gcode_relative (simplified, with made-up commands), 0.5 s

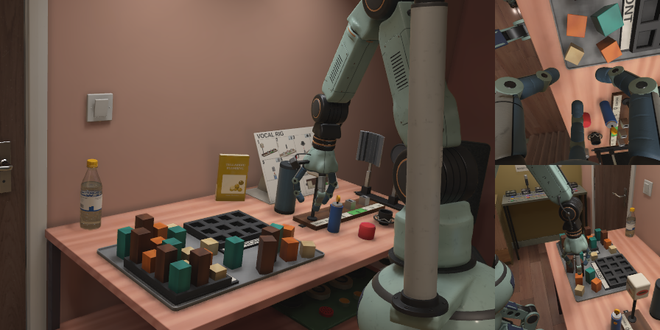R 314 -193 163, 4 -3 -100, 65 -76 5, 53, tips 0 -35 147, 30 17 147, -30 17 147. Base. Camera -327 1061 646, 55 -79 -28, -80 -59 11

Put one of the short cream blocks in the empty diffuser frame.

G91 G1 X-5.2 Y-1.7 Z-9.8 A1.6 B1.4 C2.1 S53.4
